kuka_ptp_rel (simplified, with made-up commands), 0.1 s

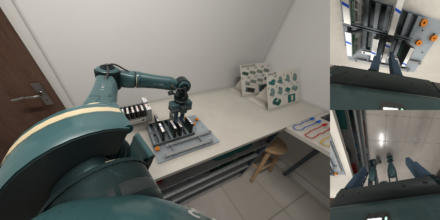R joints 114 37 -90 107 -68 98 -108, 398 -124 313, 0 0 -100, 0 -100 0, 110. L joints 107 75 -115 104 -88 80 103, 419 403 130, 0 1 -100, 96 -27 0, 23. Torso joints 394. Base. Head 54 36. Camera 81 70 538, 48 65 -59, 81 -59 0

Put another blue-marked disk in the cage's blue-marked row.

L: PTP_REL {A1 -0.02, A2 -0.12, A3 0.05, A4 0.04, A5 0.02, A6 0.03, A7 0.15}
